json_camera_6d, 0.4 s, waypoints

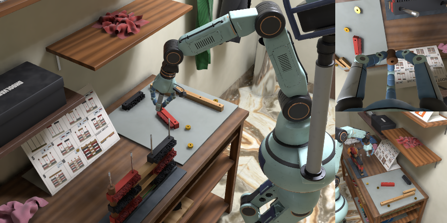R -33 -27 1648, -21 74 64, -92 6 -38, 21, tips 0 -18 146, 18 10 147, -15 9 146. Base. Camera 1289, -1 -79 -61
{"arm": {"position": [-0.033, -0.027, 1.648], "rotation": [0.316, 0.669, -0.673, -0.924, 0.057, -0.378], "gripper": 0.021, "thumb": [0.000, -0.018, 0.146], "index": [0.018, 0.010, 0.147], "middle": [-0.015, 0.009, 0.146]}, "base": [0.000, 0.000, 0.000]}

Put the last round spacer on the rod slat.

{"arm": {"position": [-0.021, -0.005, 1.553], "rotation": [0.391, 0.644, -0.657, -0.894, 0.095, -0.438], "gripper": 0.006, "thumb": [0.000, -0.015, 0.145], "index": [0.013, 0.007, 0.144], "middle": [-0.011, 0.007, 0.145]}, "base": [0.000, 0.000, 0.000]}
